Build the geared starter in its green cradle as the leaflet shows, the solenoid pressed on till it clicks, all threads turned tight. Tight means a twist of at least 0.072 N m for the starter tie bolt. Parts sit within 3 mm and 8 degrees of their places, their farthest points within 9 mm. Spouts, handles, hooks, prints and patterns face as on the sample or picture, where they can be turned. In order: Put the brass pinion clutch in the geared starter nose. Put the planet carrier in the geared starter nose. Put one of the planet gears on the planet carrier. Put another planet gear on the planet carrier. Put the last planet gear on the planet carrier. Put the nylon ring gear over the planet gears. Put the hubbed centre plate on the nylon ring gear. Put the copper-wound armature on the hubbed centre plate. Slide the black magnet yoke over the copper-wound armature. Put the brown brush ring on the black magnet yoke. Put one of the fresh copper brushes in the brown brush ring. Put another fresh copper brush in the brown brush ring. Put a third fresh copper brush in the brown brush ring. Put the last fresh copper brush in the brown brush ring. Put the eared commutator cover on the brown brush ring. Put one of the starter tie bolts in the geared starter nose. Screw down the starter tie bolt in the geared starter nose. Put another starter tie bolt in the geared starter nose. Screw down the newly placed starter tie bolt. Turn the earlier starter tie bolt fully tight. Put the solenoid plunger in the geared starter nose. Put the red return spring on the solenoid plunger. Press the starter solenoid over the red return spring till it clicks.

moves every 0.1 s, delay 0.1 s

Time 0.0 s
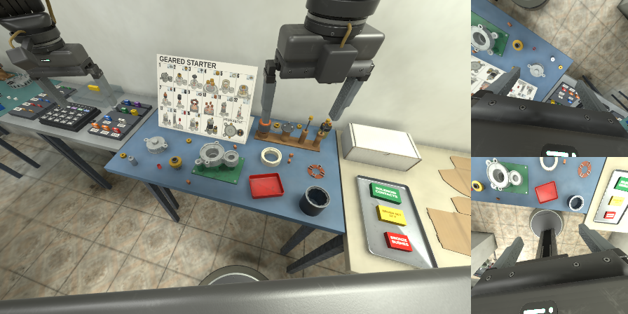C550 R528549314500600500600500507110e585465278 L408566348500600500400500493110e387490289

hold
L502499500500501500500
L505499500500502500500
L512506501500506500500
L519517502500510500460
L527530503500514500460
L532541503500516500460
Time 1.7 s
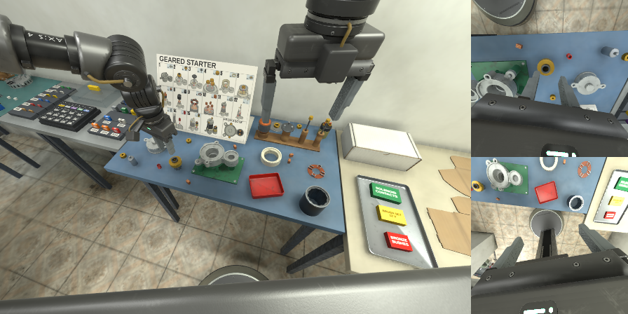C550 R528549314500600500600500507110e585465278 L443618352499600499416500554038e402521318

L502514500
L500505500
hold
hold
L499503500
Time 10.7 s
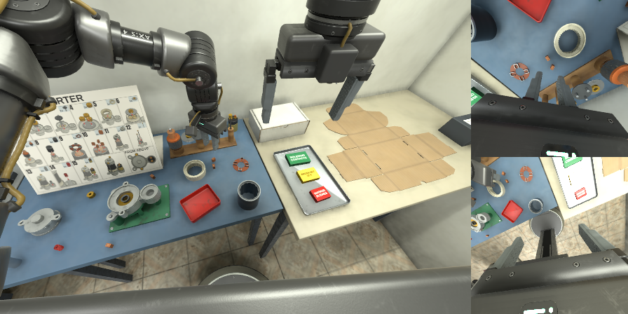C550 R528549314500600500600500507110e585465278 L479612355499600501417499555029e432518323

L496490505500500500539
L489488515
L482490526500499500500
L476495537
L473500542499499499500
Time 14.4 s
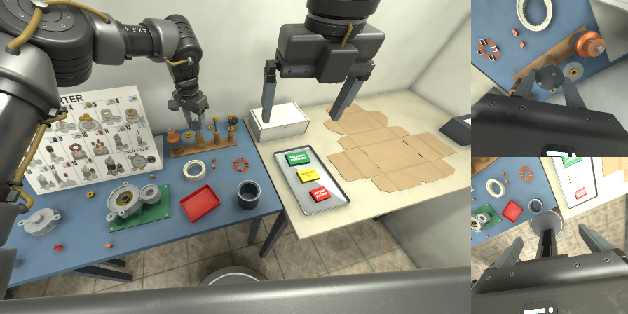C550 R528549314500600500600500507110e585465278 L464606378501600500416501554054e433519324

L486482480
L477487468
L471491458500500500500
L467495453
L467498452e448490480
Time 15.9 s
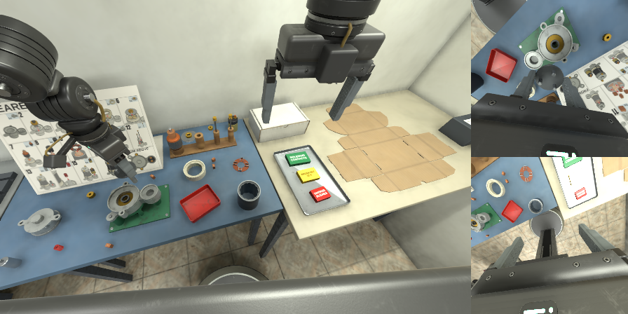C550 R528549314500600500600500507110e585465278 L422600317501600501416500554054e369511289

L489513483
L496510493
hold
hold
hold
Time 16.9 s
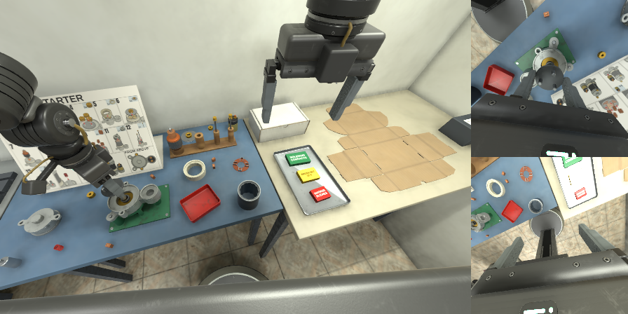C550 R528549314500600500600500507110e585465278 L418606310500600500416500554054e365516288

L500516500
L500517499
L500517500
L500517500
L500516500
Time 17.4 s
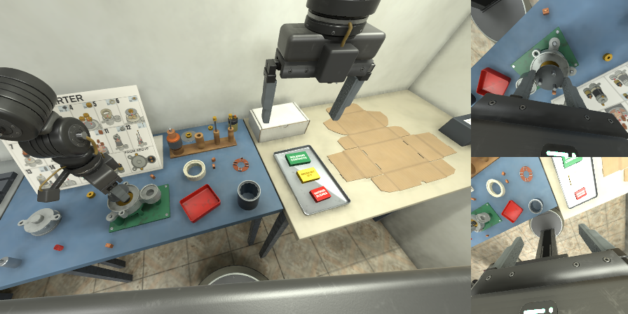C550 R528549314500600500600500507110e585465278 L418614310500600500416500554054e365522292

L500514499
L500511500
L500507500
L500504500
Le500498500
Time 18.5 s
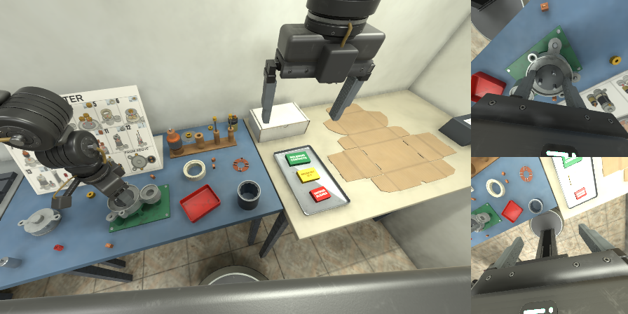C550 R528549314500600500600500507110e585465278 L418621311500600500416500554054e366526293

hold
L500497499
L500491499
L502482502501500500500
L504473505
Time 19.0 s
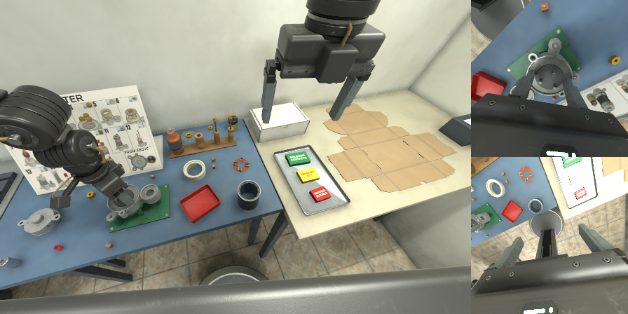C550 R528549314500600500600500507110e585465278 L418619310501600500416500554058e366523292

L509470516502499499500
L517473530503499498500
L524480543504498497475e519484514
L528486549505498496500
L529491551506498496500
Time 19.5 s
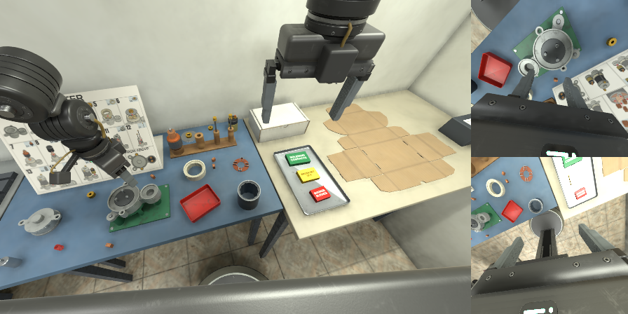C550 R528549314500600500600500507110e585465278 L425606324504600505415500552054e373515296

L530494552507498496500
L529495552507498497500
L529496552507498497500e528500522
L529495552507498496500e529501521
L529496552507498496500e529503520
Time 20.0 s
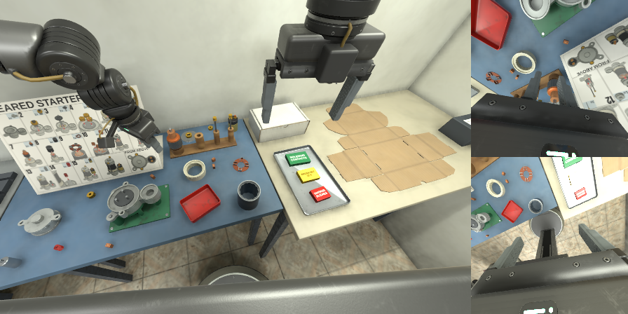C550 R528549314500600500600500507110e585465278 L440603350509598516413500549033e387516308

L529496552507498497500
L529496552507498497500
L529496553507498497500
L529496553507498496500
L529499552507498497500e538510518
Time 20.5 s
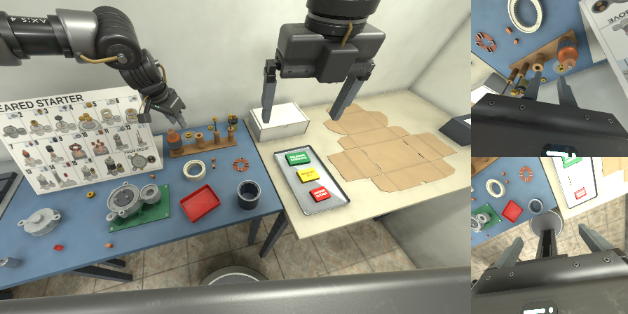C550 R528549314500600500600500507110e585465278 L454601376514595526411500546033e403519318

L529505552507498497500e540513517
L527515549507498497500e539520517
L524526545506498497500
L520537538505498498500
L515547529504499499500
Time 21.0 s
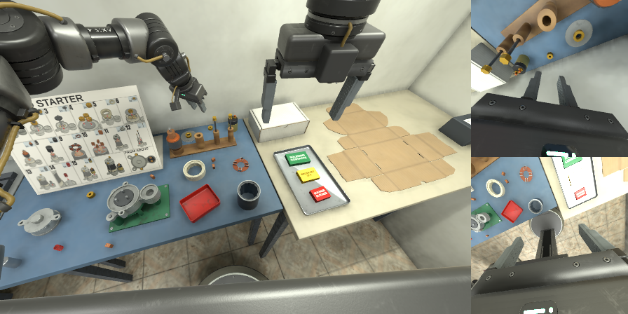C550 R528549314500600500600500507110e585465278 L468607400518592536410501543033e422530326

L509552519504499499500
L505551511
L502542505
L500530501
L499516500
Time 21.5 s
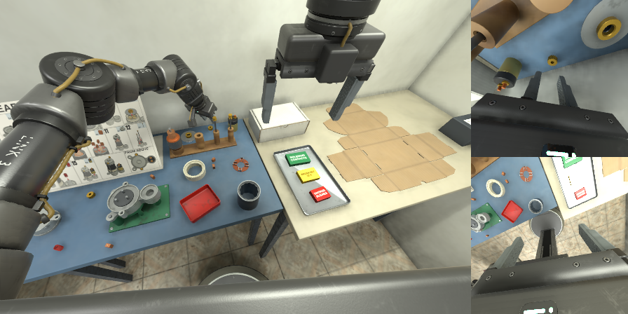C550 R528549314500600500600500507110e585465278 L472630408519590540409500542033e429548329

L500507499
L500501500
hold
hold
L500503500
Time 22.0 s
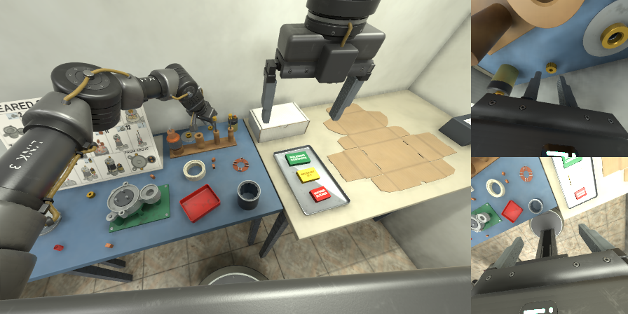C550 R528549314500600500600500507110e585465278 L471633408518590540409500542033e429549329

L499506500
L499510500e502505500
L499512500e503505501
L500510500
L500506500
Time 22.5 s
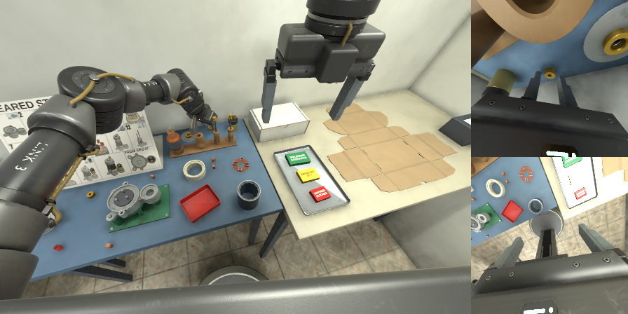C550 R528549314500600500600500507110e585465278 L471637408518590540409500542033e430551329

hold
L500501500
L500501500500500500484
hold
hold
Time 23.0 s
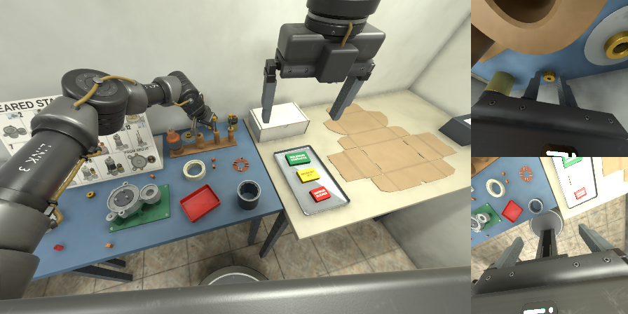C550 R528549314500600500600500507110e585465278 L471638408518590540409500542021e431552329

hold
L500498499
L500493499500500500496
L500486500
L499473499
L498462497500501500500
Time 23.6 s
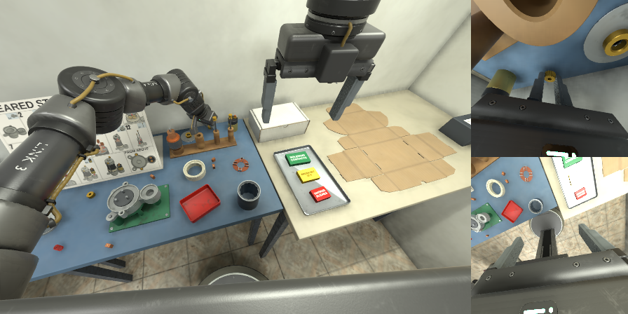C550 R528549314500600500600500507110e585465278 L471634408518590540409500542020e429548329

L496451494500502500500
L494448489500503500500e481461494
L490448482500505500500e473458490
L486453475499507500500e467461487
L480462467499510500500e457467483
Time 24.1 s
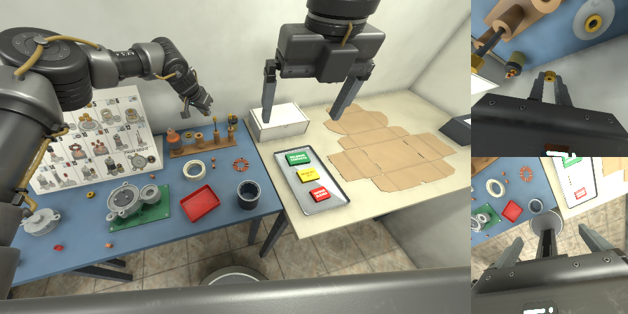C550 R528549314500600500600500507110e585465278 L468610402520590540412499547020e417529325

L476471460499512500500e451473479
L473485454499513499500e447483477
L472494451499514499500e447489475
L471501450499514500500
L471504450500514500500
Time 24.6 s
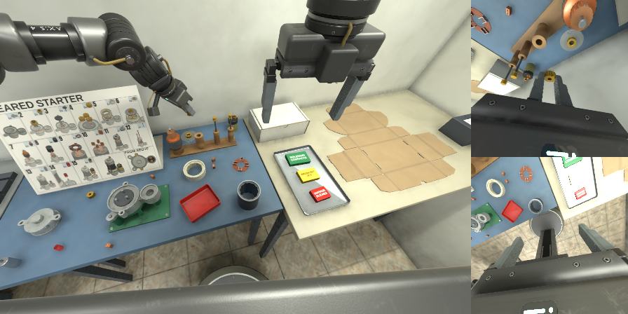C550 R528549314500600500600500507110e585465278 L456600381528590534423500564020e392521313

L472506450500514500500
L472506450499514500500
L471506450499515500500e460502467
L471506450499515500500e462503465
L471506450499514500500e463505463
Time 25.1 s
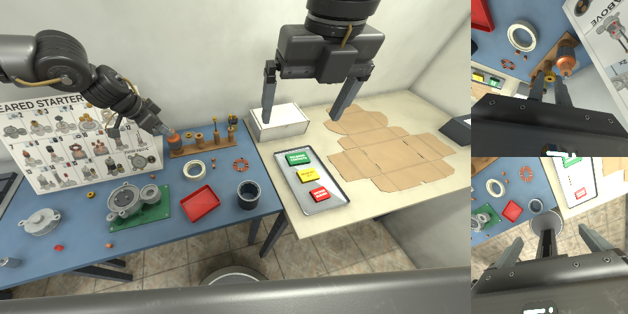C550 R528549314500600500600500507110e585465278 L442603356536590526441499581020e370522297

L471506450499514500500e464508461
L471506450499514500500e465511459
L471507450499514500500e468513458
L471508451500514500500e472513457
L472510452500514500500
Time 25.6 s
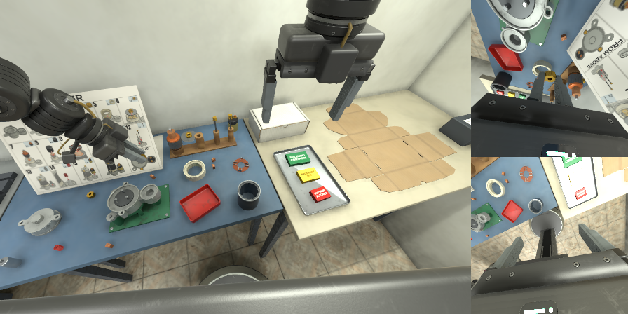C550 R528549314500600500600500507110e585465278 L427605331541590517462500593020e354528276

L476513458500512500500
L481515466499510500500e485523472
L488515479499506501500e490520484
L494514491e497511495
hold
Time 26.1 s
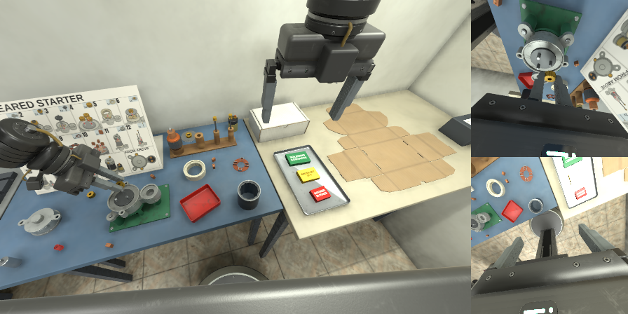C550 R528549314500600500600500507110e586465278 L418612315543590510478500598020e347536264

L500503500
hold
hold
L500500500
L500501501
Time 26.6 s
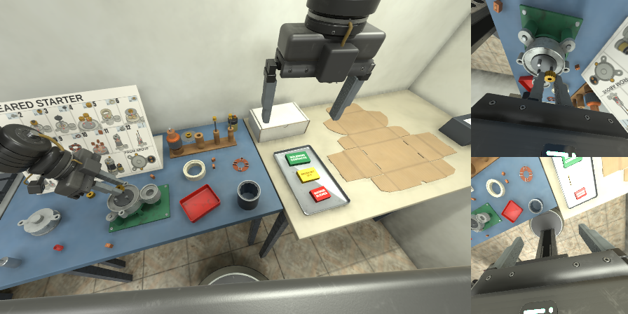C550 R528549314500600500600500507110e585465278 L418613314543590510478500598020e346536264

L500503501500500499500
L500506500
L500508499
L500508499
L500506500
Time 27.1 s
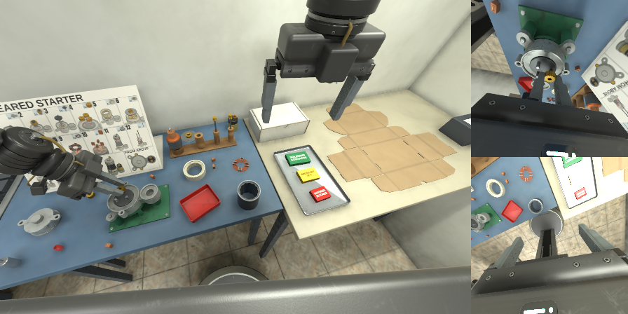C550 R528549314500600500600500507110e585465278 L417616314544589510478500598020e346538264

L500505500
L500503500
hold
L500500500
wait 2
L500500500500500500510
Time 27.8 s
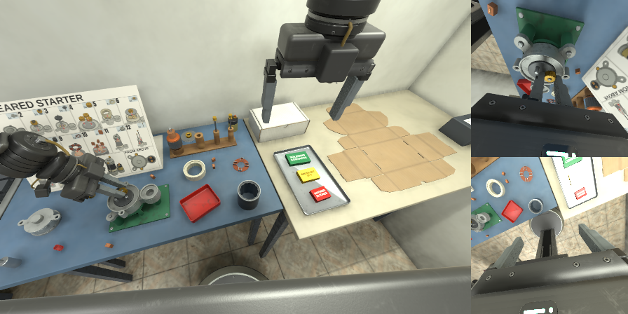C550 R528549314500600500600500507110e585465278 L417618315544589510478500598020e346538264

L500500500500500500505
hold
hold
L500497500
L500491500
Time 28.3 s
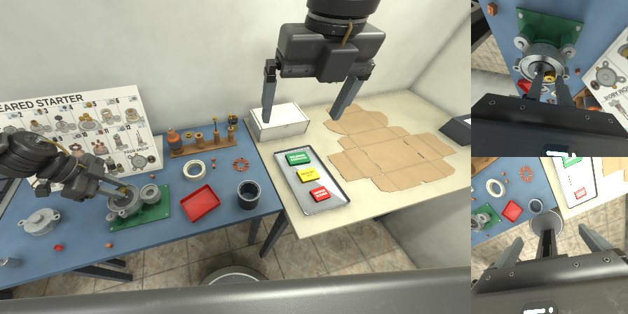C550 R528549314500600500600500507110e585465278 L417618315544589510478500598025e346538264

L499487498
L496487496
L488489491
L477491483
L466495475
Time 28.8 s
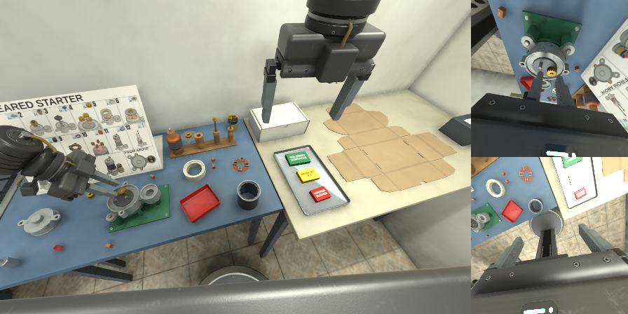C550 R528549314500600500600500507110e585465278 L412612311544589510478500598025e344539256

L459498469
L456501465500500500507
L455503465
L459505468499501501500
L467504474499501502500
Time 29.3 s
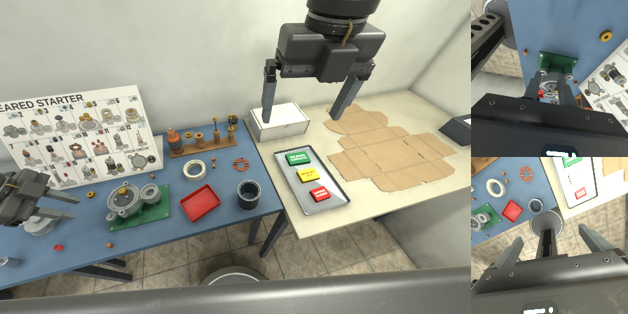C550 R528549314500600500600500507110e586465278 L392612295544589510478500598032e341553231

L473504479499502503500e502508477
L475504481499502503500e502499479
Re500500501 L473505480499502504500e502489480
Re500500500 L471506478499502505500e502485480
L470506478499503506500e503485481
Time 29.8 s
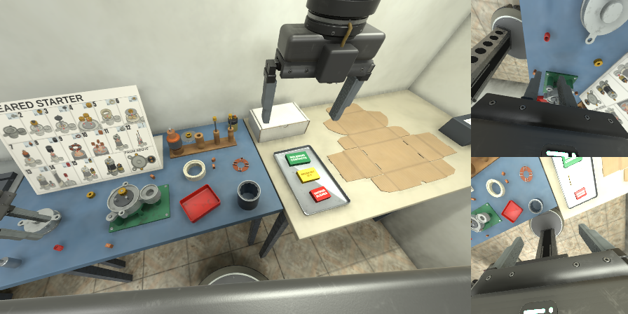C550 R528549314500600500600500507110e585465278 L378615284539592508481500598032e342552219

Re500500499 L464508477498505509500e503482484
L456511475498507512500e504479486
L450514476497509515500e502481490
L449513482498509517500e502480495
L448517488499509517500e502480502
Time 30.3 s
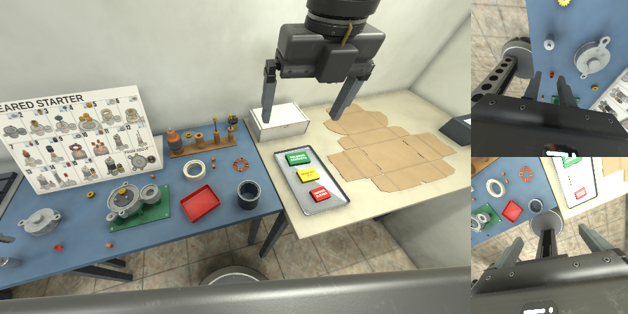C550 R528549314500600500600500507110e585465278 L356620273520598502493500600032e344543213

L446520493499508515500e501480506
L451524496500507513500e500486507
L459527497500505510500e499491509
L473526498500503506500
L487520499500501503500
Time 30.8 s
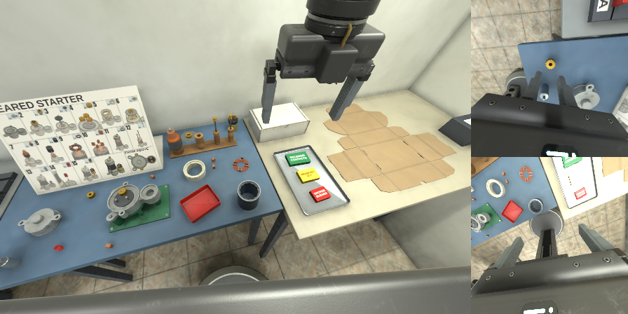C550 R528549314500600500600500507110e585465278 L334631271502600499504501600032e343537217

L496512500501500502500
L500505500
hold
hold
hold
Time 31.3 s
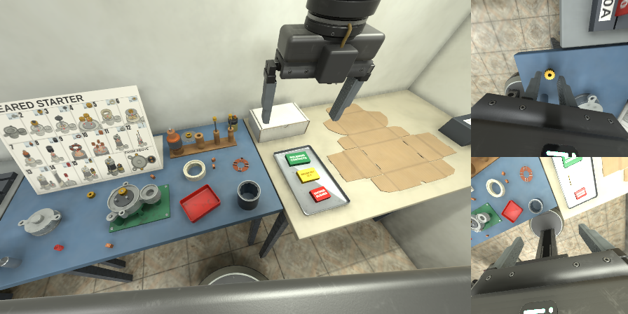C550 R528549314500600500600500507110e585465278 L333634271500600500504500600032e343538217

L500503500
L500506500
L500509500
L500511500
L500509500
L500505500
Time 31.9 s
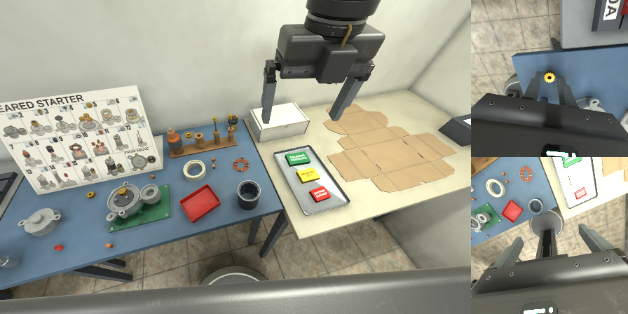C550 R528549314500600500600500507110e585465278 L333638271500600500504500600032e343539219

L500502500
L501501499
hold
hold
hold
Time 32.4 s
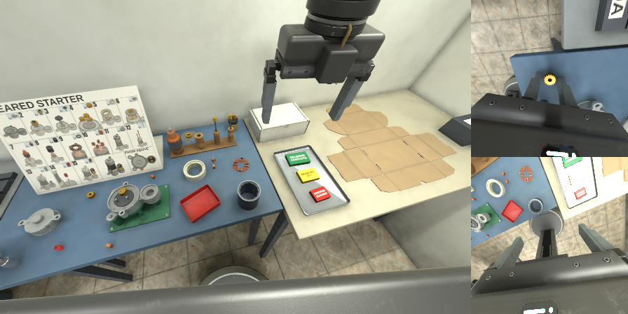C550 R528549314500600500600500507110e585465278 L333639271500600500504500600032e343539219

L500500500500500500484
hold
hold
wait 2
Le500495504
Le501488506
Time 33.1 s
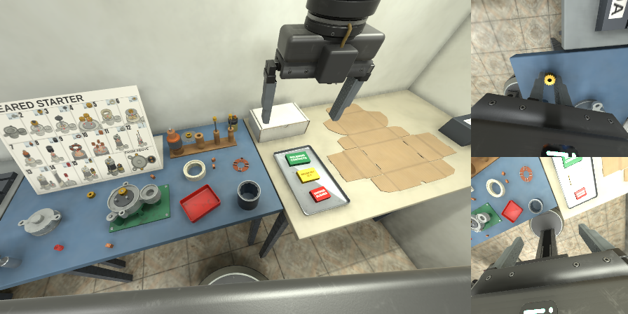C550 R528549314500600500600500507110e585464279 L333640271500600500504500600020e343539219

Le501487507
Le501488507
Le501487508
Le501488509
Le502486510
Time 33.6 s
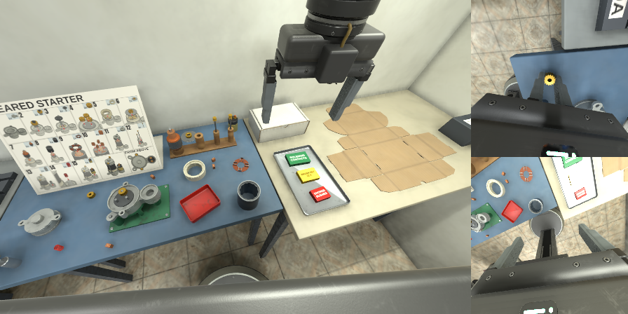C550 R528549314500600500600500507110e585465278 L333639271500600500504500600020e343532223

Le502486511
Le503484512
Le503485512
Le503485514
Le503486514
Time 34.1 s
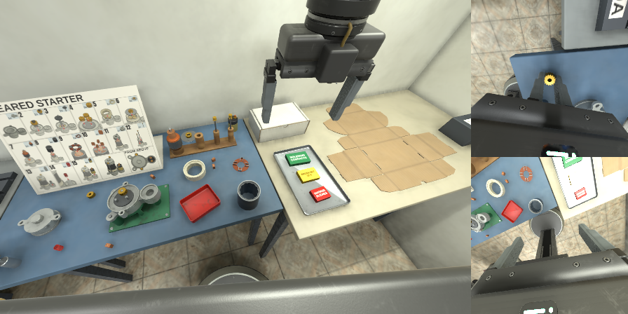C550 R528549314500600500600500507110e585464278 L333639271500600500504500600020e344525229

L500499500e504485515
L500496501e504487511
L500492504e504488509
L501490513e502495508
L501490524
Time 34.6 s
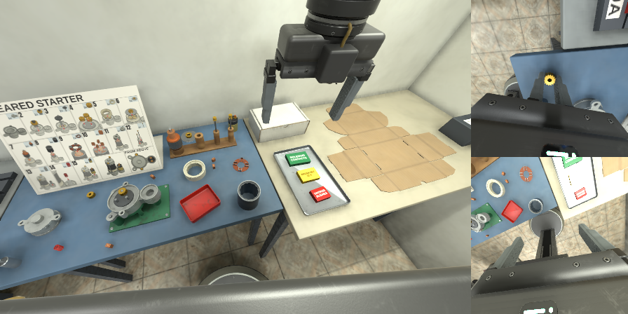C550 R528549314500600500600500507110e585465278 L334637272500600500504500600020e346519235

L499489538
L497489548500501500500
L497490554500503500500e498514532
L498490555500505500500e503506542
L502488556500507500500e509497548
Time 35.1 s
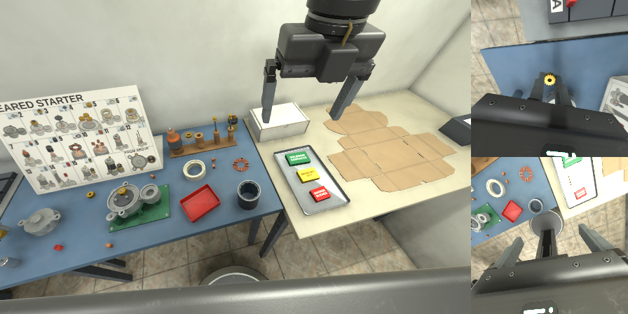C550 R528549314500600500600500507110e586464278 L333632293500600500507500600020e346524248

L508487555501509500500e514491550
L518486551501512500500
L529486543501514500500
L541486528501516500500
L549485514500516500500
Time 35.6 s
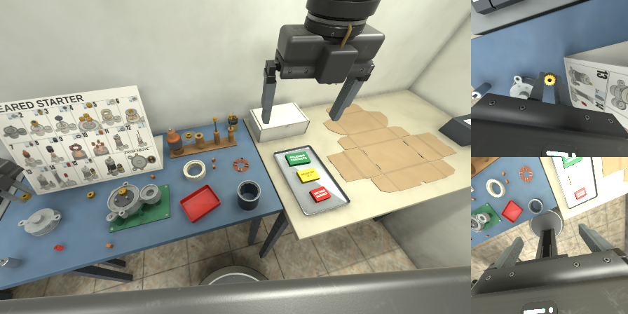C550 R528549314500600500600500507110e585465278 L341626317500600500526500597020e353518268

L553485501500515500500e506486500
L555487493500514499500
L555489488500513499500
L553489485500511499500
L554489484500510500500
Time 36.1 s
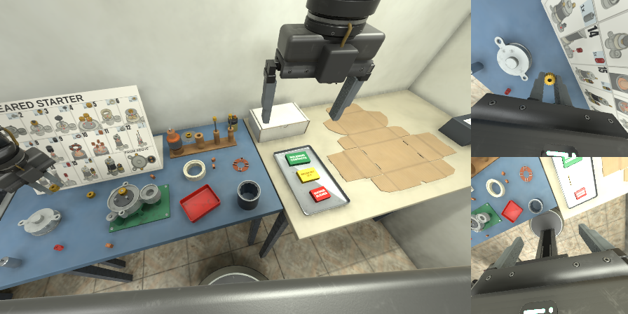C550 R528549314500600500600500507110e585465278 L367620316500600500549500587020e356511269

L554490483500510500500
L555490484500509499500
L554490485499508499500
L554490488499506499500
L555490491499505499500e527485527
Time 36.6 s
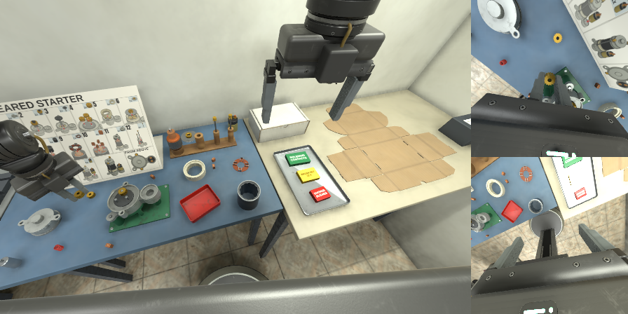C550 R528549314500600500600500507110e585465278 L394615309500600500562500578020e365503276

L556491496e525494530
L552493500500501500500e521503532
L543498505e517510531
L531504507e514512527
L517508505e508511518
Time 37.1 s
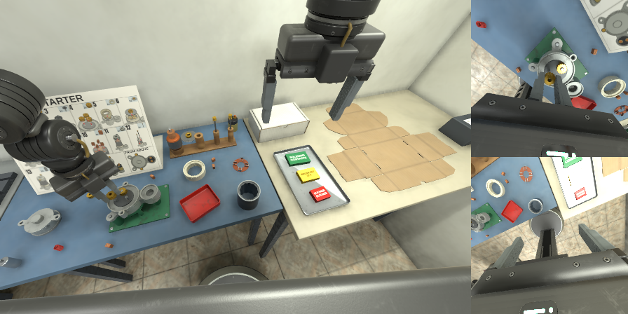C550 R528549314500600500600500507110e585465278 L419612308499600500565500576020e376503291

L507508502
L501505500
hold
hold
hold
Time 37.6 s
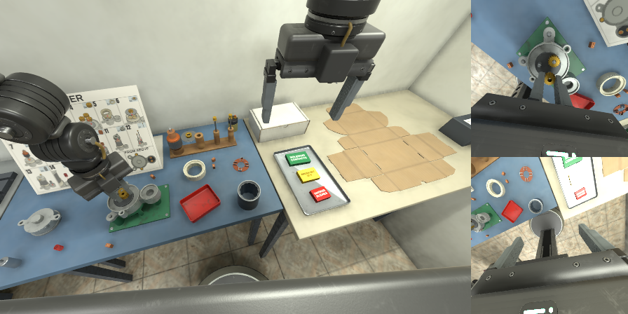C550 R528549314500600500600500507110e585465278 L422614309500600500565500576020e377506294

hold
L500502500
L500505500
L500508500501500501500
L500508500
L500507500
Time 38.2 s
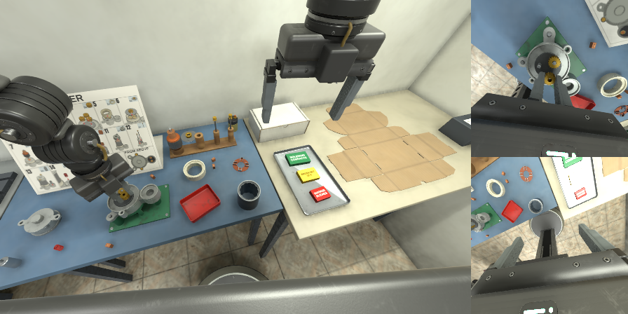C550 R528549314500600500600500507110e585465278 L422616309499600501565500576020e378507296

L500506500
L500505500
L500503500
hold
hold
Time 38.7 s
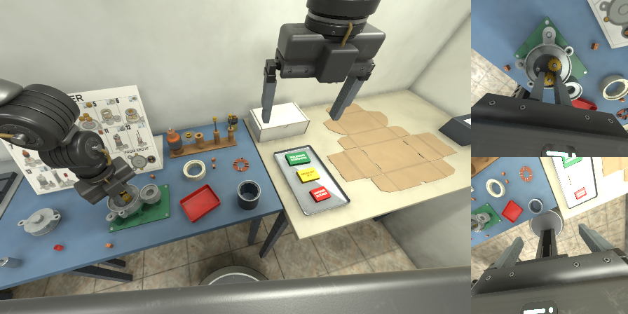C550 R528549314500600500600500507110e585465278 L422619309499600501565500576020e378509297

L500500500500500500510
L500500500500500500506
hold
hold
L500499500
L500495500
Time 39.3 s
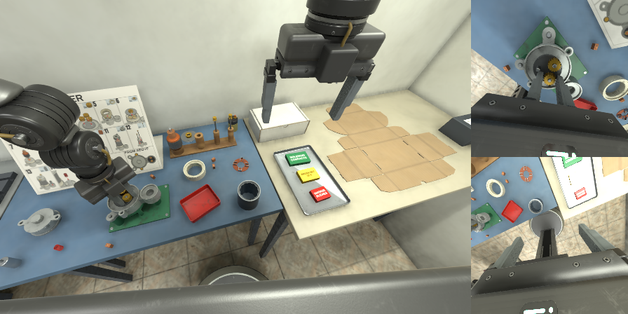C550 R528549314500600500600500507110e585465278 L422619309499600501565500576026e378509297

L500490500
L499481502
L496474506
L491472515500500499500
L486475523499500499500
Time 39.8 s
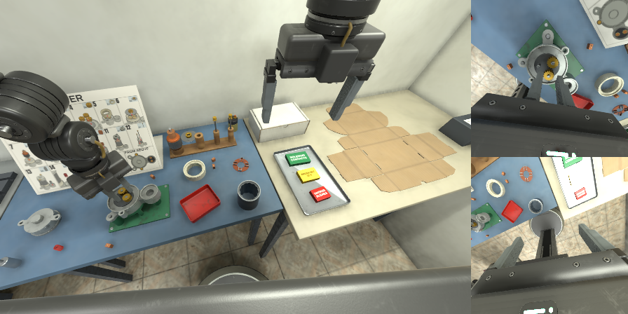C550 R528549314500600500600500507110e585465278 L421611311499600501565500576026e376502290

L485484525
L487494522
L493503513
L497507506
L499506501
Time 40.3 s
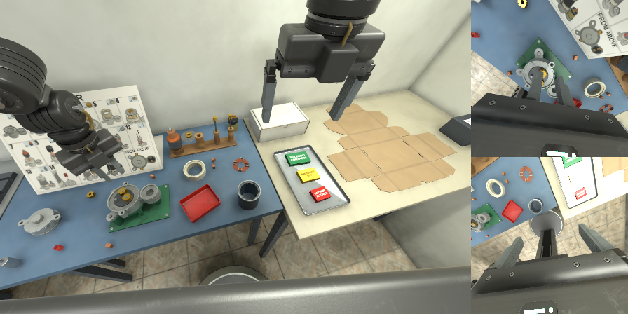C550 R528549314500600500600500507110e585465278 L415606320500600500565500576026e375502289

hold
hold
hold
B500500502
B501500510
